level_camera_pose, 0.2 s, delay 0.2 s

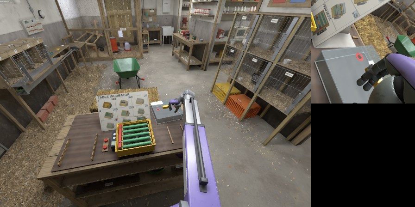R 146 691 784, 3 100 3, -73 1 69, 31, tips 15 25 122, 23 70 123, 7 70 123, -8 31 78, -18 32 70. Base. Camera 1696, 0 62 79, 100 0 0
R537673446503600503427501569031t500500500i500500500m500500500r500500500l500500500 B500500500

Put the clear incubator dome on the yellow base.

R530674463502600501452500588031r500500499l500500501
